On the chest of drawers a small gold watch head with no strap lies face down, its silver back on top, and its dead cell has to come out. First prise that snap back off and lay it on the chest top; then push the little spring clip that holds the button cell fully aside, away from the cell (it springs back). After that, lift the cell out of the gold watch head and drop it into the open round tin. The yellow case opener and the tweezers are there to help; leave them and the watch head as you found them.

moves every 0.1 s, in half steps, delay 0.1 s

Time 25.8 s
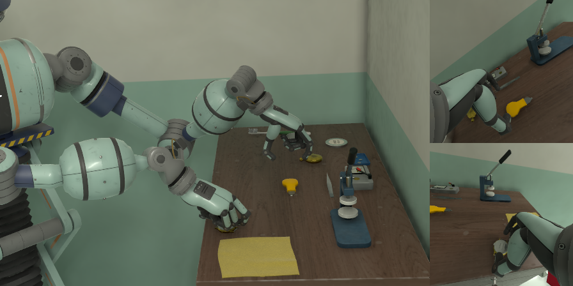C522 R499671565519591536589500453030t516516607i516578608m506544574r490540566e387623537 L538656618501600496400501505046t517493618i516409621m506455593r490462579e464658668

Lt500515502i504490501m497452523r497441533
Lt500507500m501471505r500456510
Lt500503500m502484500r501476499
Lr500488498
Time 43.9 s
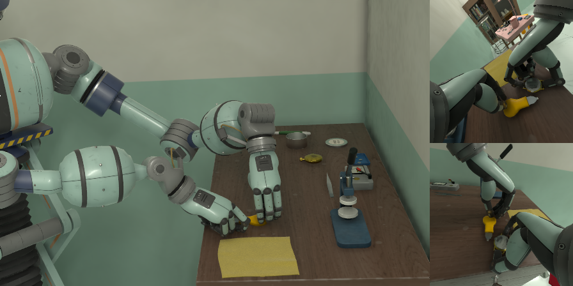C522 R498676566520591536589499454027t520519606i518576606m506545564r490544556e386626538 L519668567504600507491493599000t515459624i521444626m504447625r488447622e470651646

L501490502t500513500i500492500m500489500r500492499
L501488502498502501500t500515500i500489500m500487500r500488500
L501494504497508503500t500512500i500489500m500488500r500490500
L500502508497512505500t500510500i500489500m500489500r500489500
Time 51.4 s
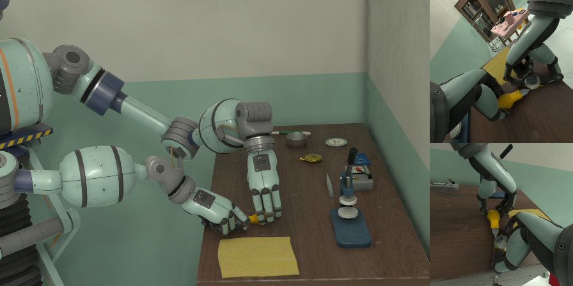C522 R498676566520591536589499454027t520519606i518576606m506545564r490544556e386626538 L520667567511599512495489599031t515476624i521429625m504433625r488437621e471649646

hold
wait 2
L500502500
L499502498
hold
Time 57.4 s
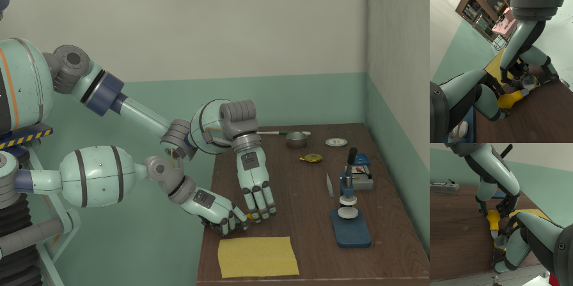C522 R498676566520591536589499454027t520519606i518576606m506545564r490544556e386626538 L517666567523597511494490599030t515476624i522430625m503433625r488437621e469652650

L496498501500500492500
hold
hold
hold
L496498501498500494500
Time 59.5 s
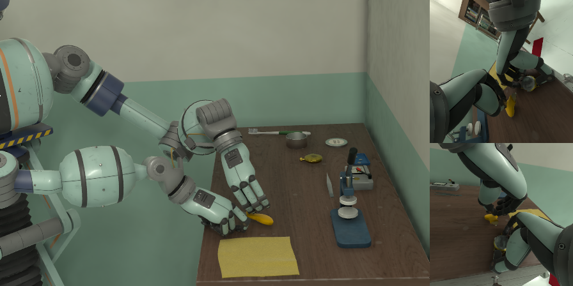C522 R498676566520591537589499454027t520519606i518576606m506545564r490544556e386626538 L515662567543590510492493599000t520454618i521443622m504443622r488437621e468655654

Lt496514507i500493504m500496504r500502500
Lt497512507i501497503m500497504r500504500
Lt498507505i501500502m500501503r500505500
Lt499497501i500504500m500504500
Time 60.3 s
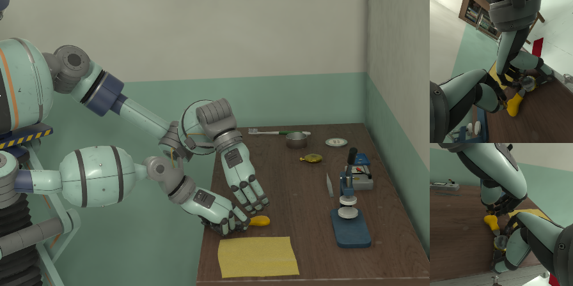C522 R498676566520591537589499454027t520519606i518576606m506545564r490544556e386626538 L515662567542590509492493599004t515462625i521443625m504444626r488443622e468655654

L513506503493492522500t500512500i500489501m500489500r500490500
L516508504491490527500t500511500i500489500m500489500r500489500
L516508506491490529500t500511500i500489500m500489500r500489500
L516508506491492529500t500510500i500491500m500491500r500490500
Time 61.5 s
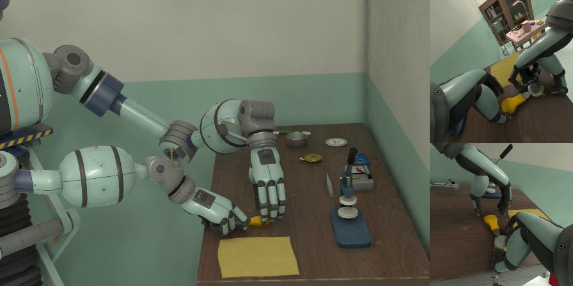C522 R498676566520591537589499454027t520519606i518576606m506545564r490544556e386626538 L519666568497600498479501598048t515485625i521422626m504421626r488421622e468653649

hold
L502506501
L502510501
L501514502
L501514502
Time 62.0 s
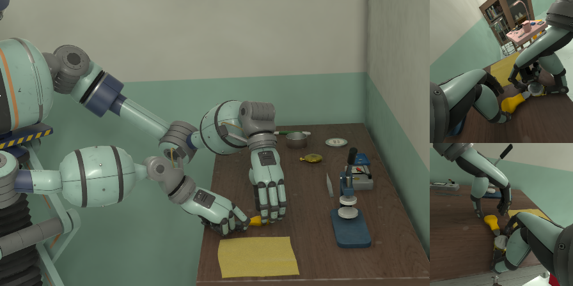C522 R498676566520591536589499454027t520519606i518576606m506545564r490544556e386626538 L519667568497600498479501598048t515485625i521422626m504421626r488421622e468653649

L501514502
L502512501
L502510499
L502508499
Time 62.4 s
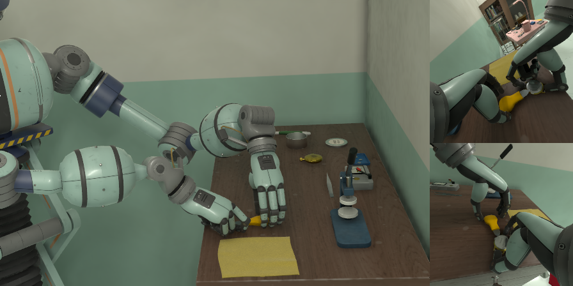C522 R498676566520591536589499454027t520519606i518576606m506545564r490544556e386626538 L519669569497600498479501598048t515485625i521422626m504421626r488421622e468654650

L500508500
L501508502
L502508501
L502506501
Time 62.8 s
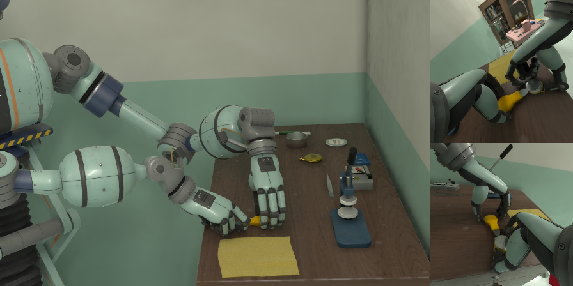C522 R498676566520591536589499454027t520519606i518576606m506545564r490544556e386626538 L519670568497600498479501598048t515485625i521422626m504421626r488421622e467655650

L502506501
L501508502
L501502502
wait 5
L502504501t500497500i500501500m500501500r500501500
Lt500493500i500505500m500504500r500504500
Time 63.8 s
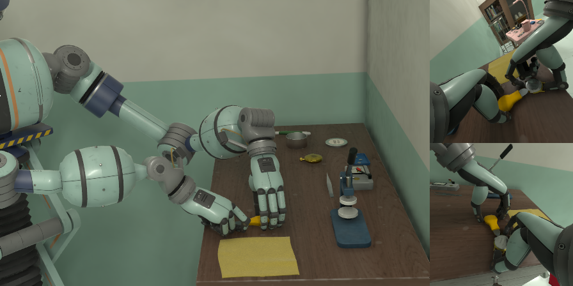C522 R498676566520591536589499454027t520519606i518576606m506545564r490544556e386626538 L519671569497600498479501598048t515485625i521422626m504421625r488421622e467655650

Li500506500m500505500r500505500
Lt500495500i500506500m500505500r500505500
Lt500495500i500506500m500505500r500505500
L502504499t500500499i500501500m500505500r500505500
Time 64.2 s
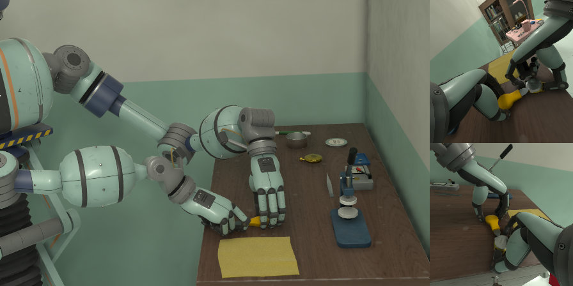C522 R498676566520591536589499454027t520519606i518576606m506545564r490544556e386626538 L519671569497600498479501598037t515479625i521428626m504427625r488427622e467655650

Lm500505500r500505500
Lm500505500r500505500
Lm500505500r500505500
Li500502499m500501500
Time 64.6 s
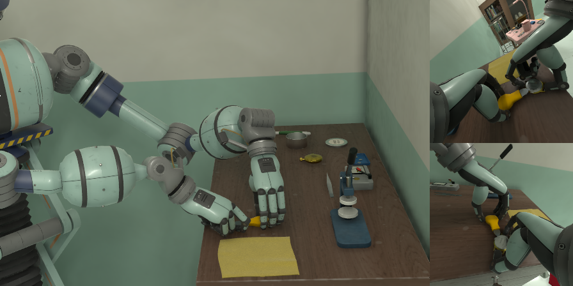C522 R498676566520591537589499454027t520519606i518576606m506545564r490544556e386626538 L519671568497600498479501598035t515480624i521428626m504432625r488433622e467655650

Lt500493499i500506499m500501499
Lt501486498i500509499m500502499
Lt501484497i500509498m500504499
L502506501t501488498i499507498m500503499
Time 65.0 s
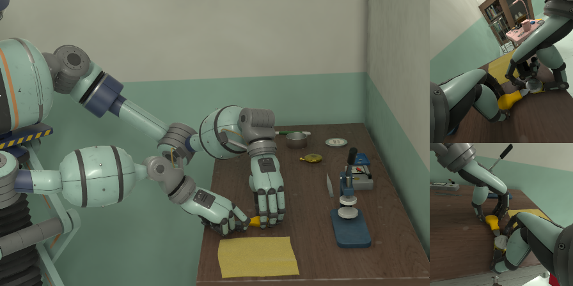C522 R498676566520591536589499454027t520519606i518576606m506545564r490544556e386626538 L519671568497600498479501598032t515478624i521430626m504433625r488436622e467655650

Lt501491498
L502508501t501492499i499506499m500502499
Lt501493499i500505499m500501500
L501508502
Lt500494499i500504499
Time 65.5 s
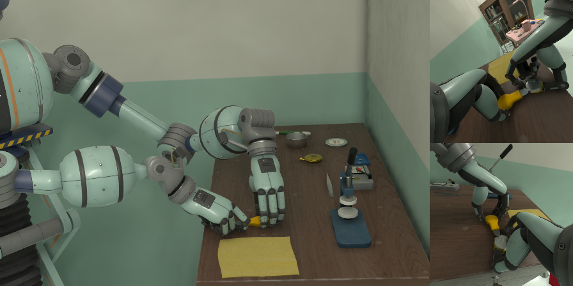C522 R498676566520591536589499454027t520519606i518576606m506545564r490544556e386626538 L519671569497600498479502598033t515479624i521430625m504433625r488436622e467655650

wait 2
Lt501491499i500506499
Lt501487497i500509498m500503499
L502504499
L502494501t501486497i499510498m500504499r500501500
L505474505
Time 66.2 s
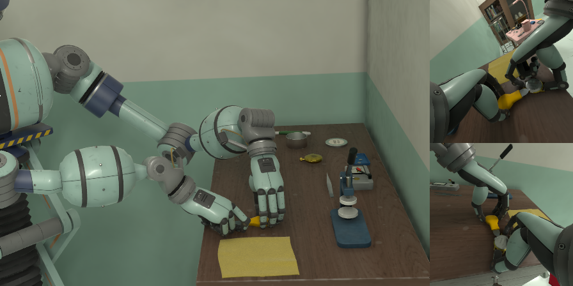C522 R498676566520591536589499454027t520519606i518576606m506545564r490544556e386626538 L519671569497600498479501598032t515478624i521430625m504433625r488436622e467655650

L513456509500496500500
L527460524500484500500
L539476539500474500500
L546490548500468500500
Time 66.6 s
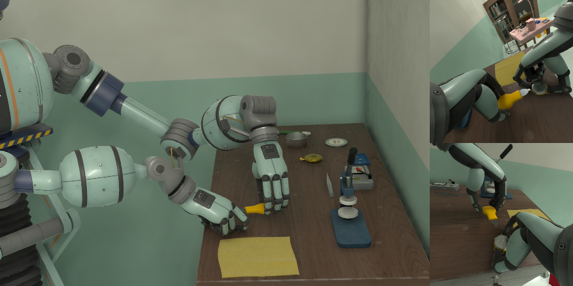C522 R498676566520591537589499454027t520519606i518576606m506545564r490544556e386626538 L523663572497600498472501596032t515478624i521430625m504433625r488437622e469652650

L548496549500464500500
L548498549500464500500
L548500549500464500500
L548500549500464500500
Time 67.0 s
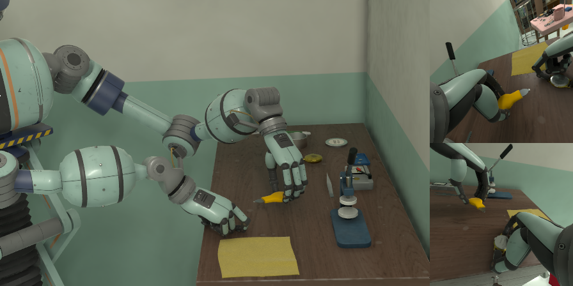C522 R498676566520591537589499454027t520519606i518576606m506545564r490544556e386626538 L532662582498600497449501586032t515478624i521430625m504433625r488437622e470651656

L548500547500464500500
L548498549500464500500
L546500550500464500500
L546500550500464500500
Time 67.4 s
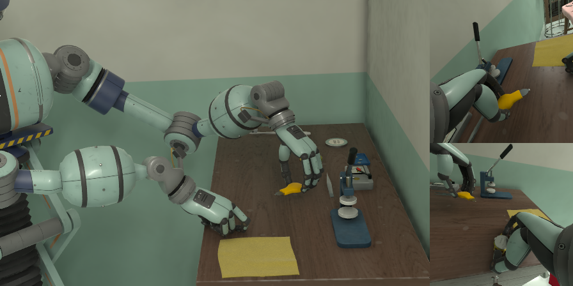C522 R498676566520591537589499454027t520519606i518576606m506545564r490544556e386626538 L542661592498600496429501570032t515478624i521430625m504433625r488437622e471651660

L548500549500464500500
L548500549500466500500
L548504549500470500500
L550514547500478500500
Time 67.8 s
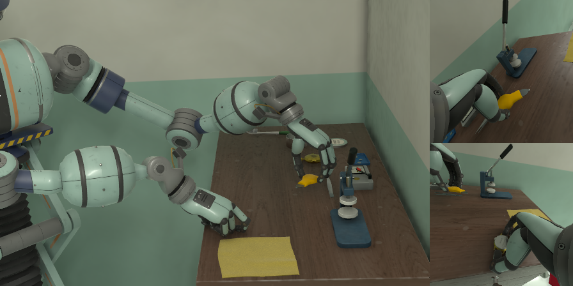C522 R498676566520591537589499454027t520519606i518576606m506545564r490544556e386626538 L551661602499600496414501550032t515478624i521430625m504433625r488437622e471649662

L547522544500488500500
L539524537
L530522527
L516514514
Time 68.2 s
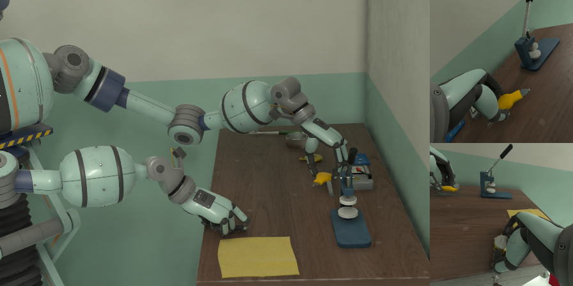C522 R498676566520591536589499454027t520519606i518576606m506545564r490544556e386626538 L561665611499600496410501543032t515478624i521430625m504433625r488437622e473646664

hold
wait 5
L500504500
hold
hold
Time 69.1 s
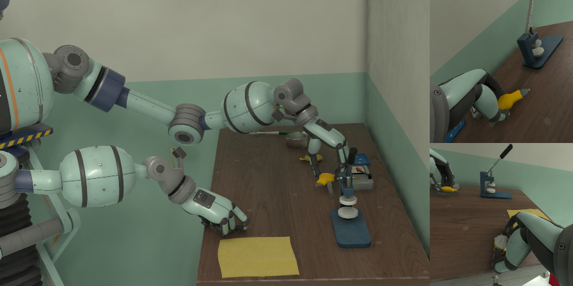C522 R498676566520591536589499454027t520519606i518576606m506545564r490544556e386626538 L561665611500600496410501543032t515478624i521430625m504433625r488437622e473646664

hold
L502506501
L504512501
L504514501
L504516499
L502514501
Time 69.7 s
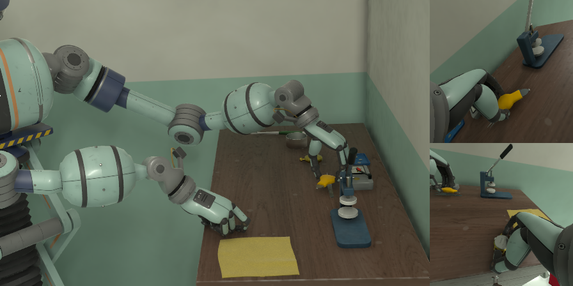C522 R499676566520591536589499454027t520519606i518576606m506545564r490544556e386626538 L562666611500600496410501544032t515478624i521430625m504433625r488437622e473647664

L502512501
L502508501
L500508500
L500508500
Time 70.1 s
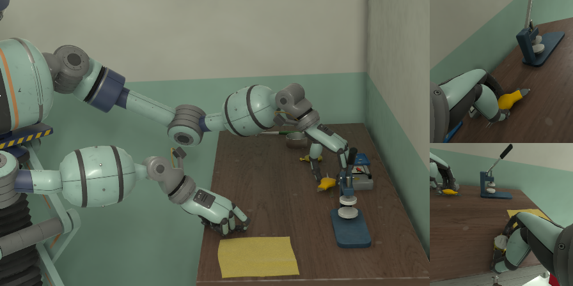C522 R499676566520591536589499454027t520519606i518576606m506545564r490544556e386626538 L562668611500600496410501544032t515478624i521430625m504433625r488437622e472647664

L500508500
L501508502
L501508502
L502508501
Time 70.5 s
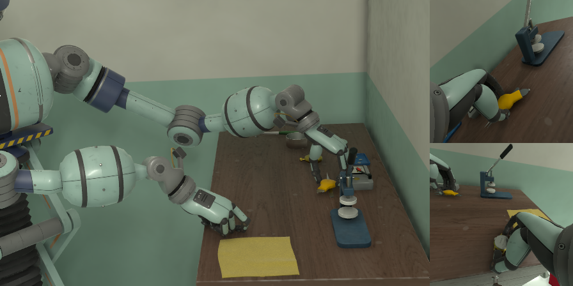C522 R499676566520591536589499454027t520519606i518576606m506545564r490544556e386626538 L562669611500600496410501544032t515478624i521430625m504433625r488437622e472647664

L502508499
L500508500
L500508500
L501502502
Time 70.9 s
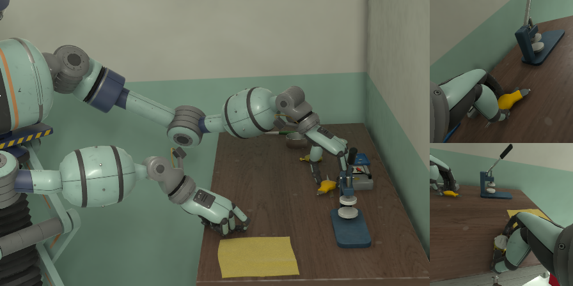C522 R498676566520591536589499454027t520519606i518576606m506545564r490544556e386626538 L562670611500600496410501544032t515478624i521430625m504433625r488437622e472648664

hold
hold
hold
hold
hold
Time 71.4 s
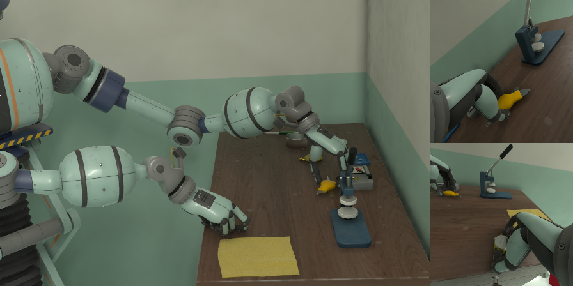C522 R499676566520591536589499454027t520519606i518576606m506545564r490544556e386626538 L562670611500600496410501544032t515478624i521430625m504433625r488437622e472648664

Lt501490499i500508499m501502500
Lt500492499i500506499
Lt500494499i500505499m501501500
L500508500t500495500
Lt501496499i499504499
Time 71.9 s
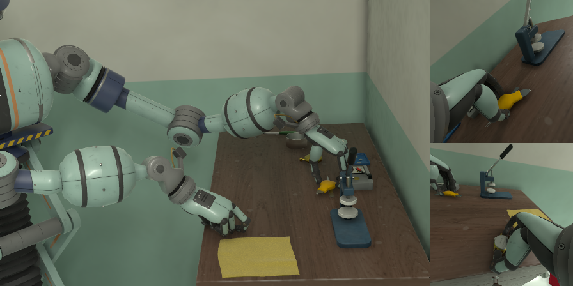C522 R499676566520591536589499454027t520519606i518576606m506545564r490544556e386626538 L562670611500600496410501544033t514478624i521430626m504433626r488437622e472648664

L501510502t501496499
Lt501497499i500503499
Lt501497500m500501500
hold
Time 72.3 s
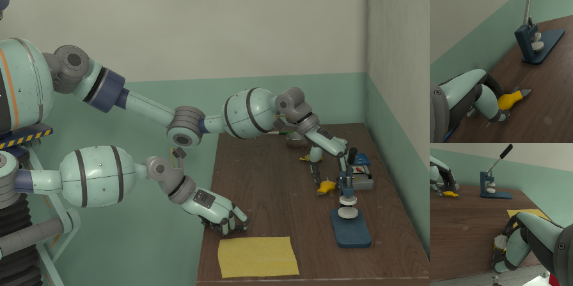C522 R499676566520591536589499454027t520519606i518576606m506545564r490544556e386626538 L562670611500600496410502544034t515480624i521430625m505433626r488437622e472648664

Li499502500
hold
L500508500t500497500
L500510500t500498500
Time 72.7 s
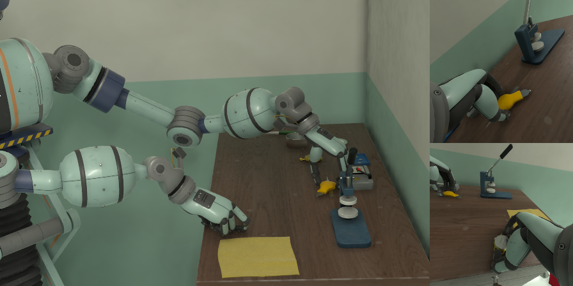C522 R498676566520591536589499454027t520519606i518576606m506545564r490544556e386626538 L562670611500600496410501544034t515480624i521430626m505432626r488437622e472648664

L500510500i500502500
L502510501
hold
L500510500m499500500
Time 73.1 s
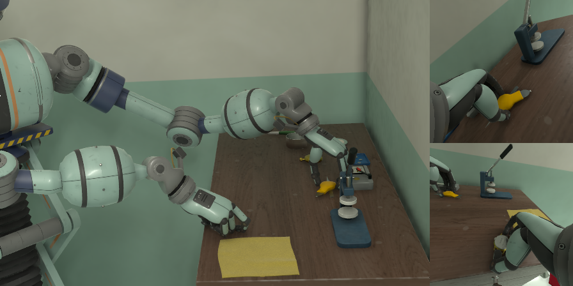C522 R498676566520591536589499454027t520519606i518576606m506545564r490544556e387626538 L562671611500600496410502543034t515480625i520430626m505433626r488437622e472648664

R495532503 Lt500497500i500502500m499501500r500502500
hold
Lt500497500
Li500502500m500501500
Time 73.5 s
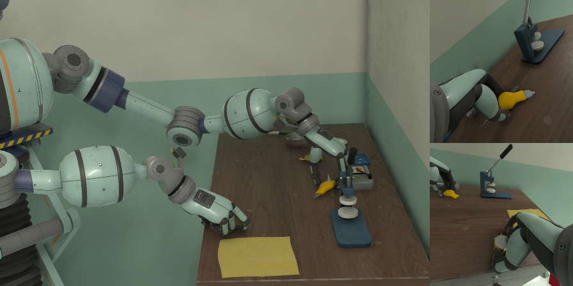C522 R498676566520591536589499454027t520519606i518576606m506545564r490544556e387626538 L562671611500600496410501544032t515480625i520432626m504434625r488438622e472648664

L502506499t500498500i501499500m500498500r500496500
L502502499t500501500i501494500m500493500r500489500
Lt501504500i500491500m500490500r500489500
Lm500492500r500489500
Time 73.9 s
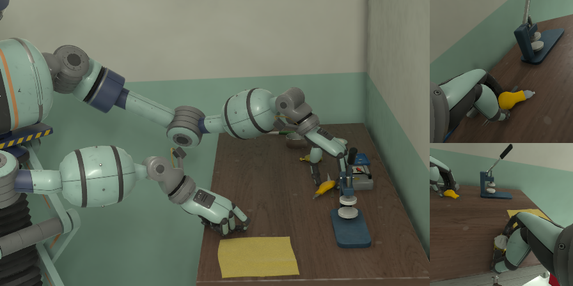C522 R499676566520591536589499454027t520519606i518576606m506545564r490544556e387626538 L562671611499600496410501544034t514479625i521430626m504431625r488434622e472648664

L501496502r500493500
L500492500500502500500
L498490484500512500500
L494492470501522502500
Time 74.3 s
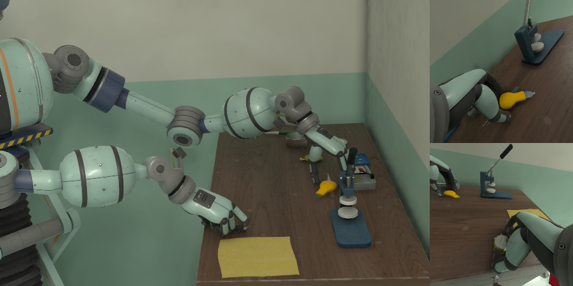C522 R499676566520591536589499454027t520519606i518576606m506545564r490544556e386626538 L562669611500600496411501545045t515483625i521423626m504423625r488423622e472647663

L496496476501520502500
hold
hold
L501504502
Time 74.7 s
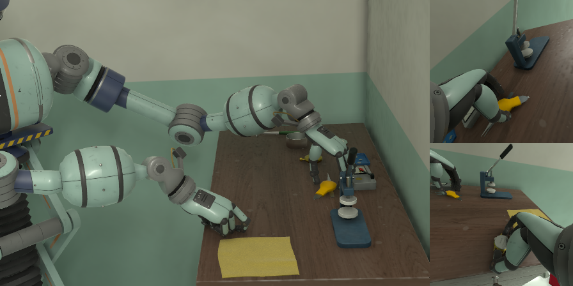C522 R499676566520591537589499454027t520519606i518576606m506545564r490544556e386626538 L561668607499600497416501554045t515483625i521423626m504423625r488423622e473646662

L501504502501500498500
L499504502506506492500
L499506504510512485500
L500506506514516482500
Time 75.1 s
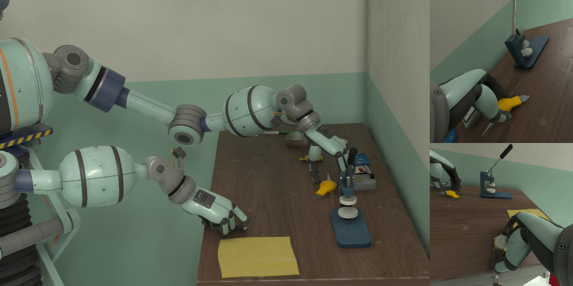C522 R499676566520591537589499454027t520519606i518576606m506545564r490544556e386626538 L561668607501600498417502555045t515483625i521423626m504423625r488423622e473646662

L500506506514516482500
L501504504510510489500
hold
hold
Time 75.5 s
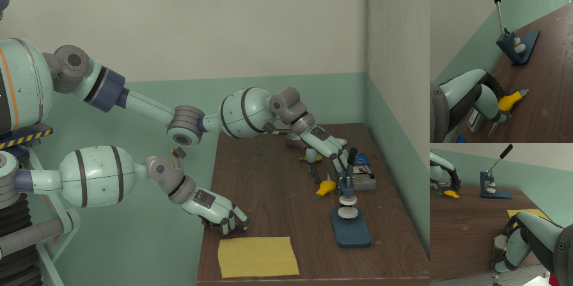C522 R499676566520591536589499454027t520519606i518576606m506545564r490544556e386626538 L561668608513599507423506564045t515483625i521423626m504423625r488423622e472648666

L501504502
hold
L501506502
L501510502
L502512501
L502510499
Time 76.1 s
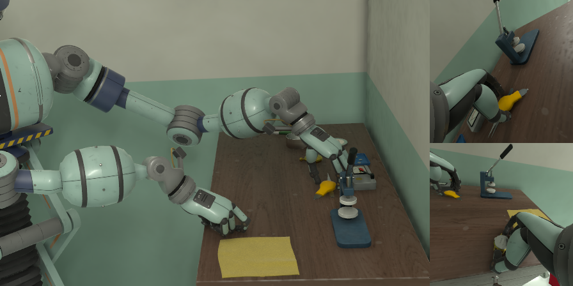C522 R499676566520591537589499454027t520519606i518576606m506545564r490544556e386626538 L561669608514599507423506564045t515483625i521423626m504423625r488423622e472648666

L500508500
L501510502
hold
hold
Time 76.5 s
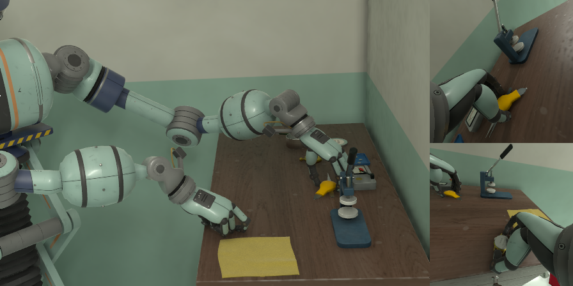C522 R499676566520591537589499454027t520519606i518576606m506545564r490544556e386626538 L561670608513599507423506564045t515483625i521423626m504423625r488423622e471648666

L500502500
Lt499500500
hold
L502504501
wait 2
L502504501502500501500t500495500i500505500m500504500r500503500
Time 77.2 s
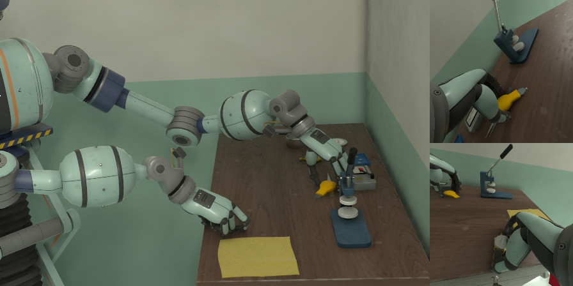C522 R499676566520591537589499454027t520519606i518576606m506545564r490544556e386626538 L561670608513599507423506564045t515483625i521423626m504423625r488423622e471648666

L504504499503500503500t500494500i500506500m500505500r500505500
Lt500494500i500506500m500505500r500505500
Lt500498500m500505500r500505500
Lt500500499i500502500m500505500r500505500
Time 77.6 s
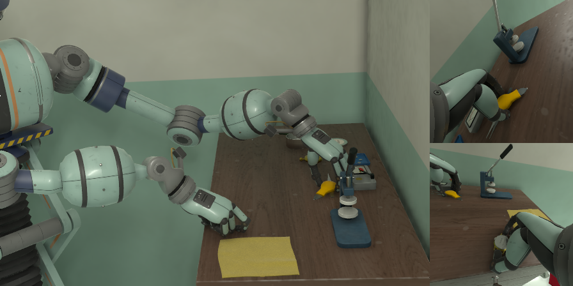C522 R499676566520591537589499454027t520519606i518576606m506545564r490544556e386626538 L561670608512599508423504564036t515479625i521428626m504429625r488428622e472648665

Li500501499m500506499r500505500
Lt501492499i500505499m501500500r500506500
Lt501485498i500508498m501500499
L501504502
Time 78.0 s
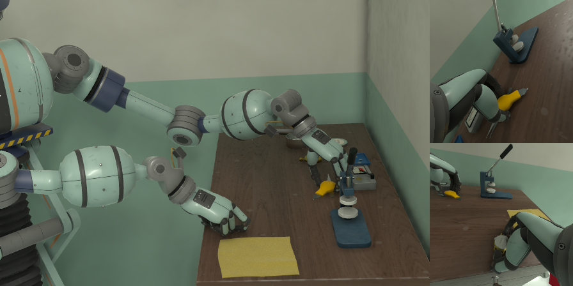C522 R499676566520591537589499454027t520519606i518576606m506545564r490544556e386626538 L561670608512599508423504564035t515479624i521429626m504431626r488435622e472648665

Lt501488498m500503499
hold
Li499509498m500504499
hold
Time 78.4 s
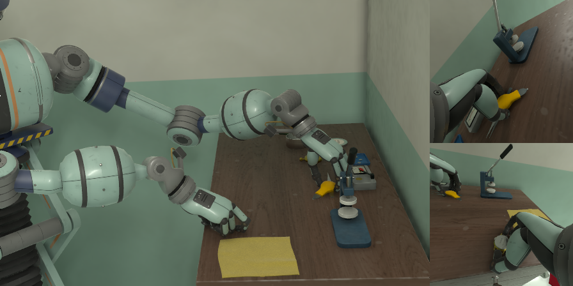C522 R499676566520591537589499454027t520519606i518576606m506545564r490544556e386626538 L561670608512599508423504564034t514478625i521429626m504430625r488436622e472648665

Lt502488498
Lt502487497
L502498501
L503492503501498502500
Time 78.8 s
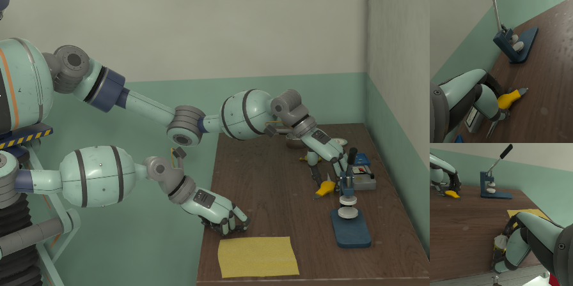C522 R499676566520591537589499454027t520519606i518576606m506545564r490544556e387626538 L561670608512599508423504564033t515478624i521429626m504430625r488436622e472648665

L503492510502488501500i500510498
L504496515504478501500t502486497
L505500519504472501500m500504499
L507500519504472501500
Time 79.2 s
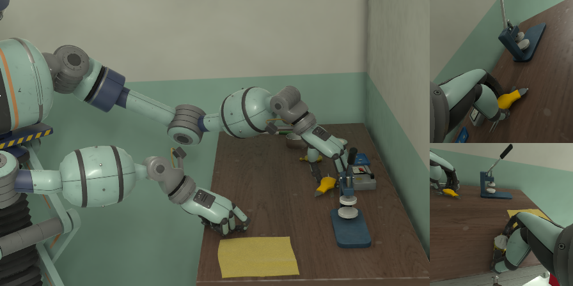C522 R499676566520591536589499454027t520519606i518576606m506545564r490544556e386626538 L562668610510599511417502556033t515478624i521429626m504430625r488436622e472647665

L503502512502482499500
Lt502485497i499511498
L501504502
hold
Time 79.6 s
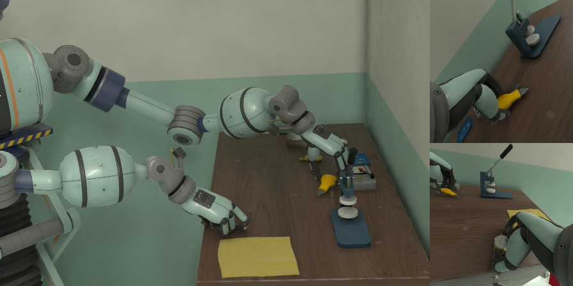C522 R499676566520591536589499454027t520519606i518576606m506545564r490544556e387626538 L562668612509599514412502547033t515478624i521429626m504430625r488436622e472647664

hold
L502506501501500502500
hold
L500508500
